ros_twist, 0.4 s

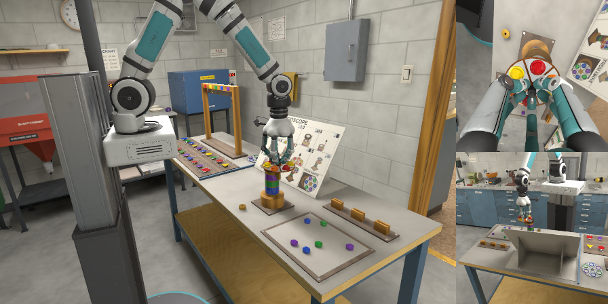R 510 -72 196, -1 0 -100, 90 -44 -1, 20, tips 0 -19 146, 17 -6 147, 10 15 147, -11 14 146, -18 -6 146. Base. Camera 121 -896 535, 23 92 -32, 96 -26 -6

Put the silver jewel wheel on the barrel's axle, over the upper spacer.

twist: {linear: {x: 0.001, y: 0.000, z: 0.081}, angular: {x: -0.01, y: -0.01, z: 0.02}}
gripper: {position: 0.022}
thumb: {thumb_x: 0.000, thumb_y: 0.000, thumb_z: 0.000}
index: {index_x: 0.002, index_y: 0.001, index_z: 0.000}
middle: {middle_x: 0.000, middle_y: 0.000, middle_z: 0.000}
ring: {ring_x: 0.000, ring_y: 0.000, ring_z: 0.000}
little: {little_x: 0.003, little_y: 0.000, little_z: 0.002}
cmd_vel: {linear: {x: 0.000, y: 0.000}, angular: {z: 0.000}}
